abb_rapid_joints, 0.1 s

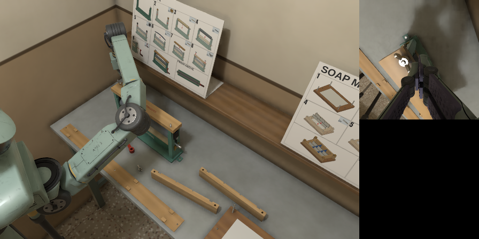R joints 5 114 -77 76 -69 107 2, 663 330 1040, 0 1 -100, 97 -25 0, 0. Torso joints 594. Base. Camera 340 -640 1911, 34 57 -75, 84 -54 -2
MoveAbsJ [5.2,114.0,-76.9,76.2,-68.9,106.9,1.7], vmax, fine, tool0;
g_MoveTo 0.0;
Set_torso [594.0];
Set_base [0.0,0.0,0.0];

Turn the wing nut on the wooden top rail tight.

MoveAbsJ [9.0,114.4,-74.8,83.1,-66.6,106.4,5.6], vmax, fine, tool0;
